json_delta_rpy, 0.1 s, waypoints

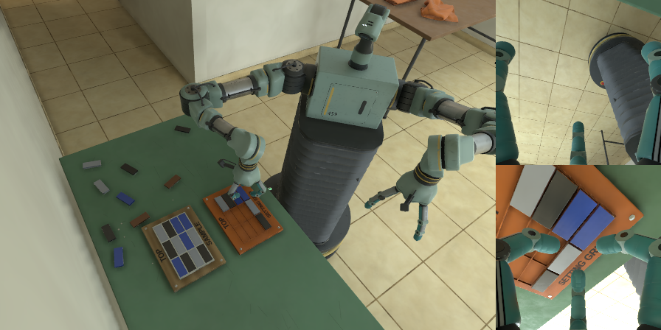R 410 -307 855, 0 0 -100, -77 64 0, 45, tips 0 -31 133, 26 15 133, -26 15 133. L 533 131 1077, 0 0 -100, 0 -100 0, 142, tips 0 82 147, 71 -41 147, -71 -41 147. Base. Camera 1111 -249 1830, -65 -5 -76, -17 98 8

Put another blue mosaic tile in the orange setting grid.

{"right": {"position": {"x": -0.1, "y": -1.4, "z": -0.4}, "rotation": {"roll": 0.4, "pitch": 0.1, "yaw": -0.4}, "thumb": {"thumb_x": 0.0, "thumb_y": -0.2, "thumb_z": -0.5}, "index": {"index_x": 0.1, "index_y": 0.0, "index_z": -0.1}, "middle": {"middle_x": 0.3, "middle_y": 0.6, "middle_z": -0.1}}, "left": {"position": {"x": -0.3, "y": -1.8, "z": 0.3}, "rotation": {"roll": 0.1, "pitch": 0.0, "yaw": 0.0}}, "base": {"forward": -9.3, "left": -39.1, "turn_left": 5.7}}
